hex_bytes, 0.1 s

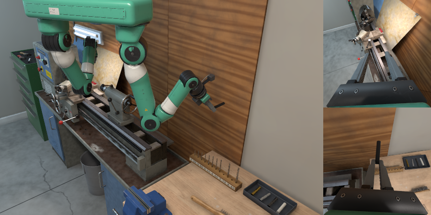R 232 548 1073, 52 74 43, 48 17 -86, 11. L -453 481 1585, -27 63 72, 93 -3 37, 48. Base. Camera 919, 0 45 89, 100 0 0

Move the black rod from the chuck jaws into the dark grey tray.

800800800800800800FFF8008008008008008006657EE74280D
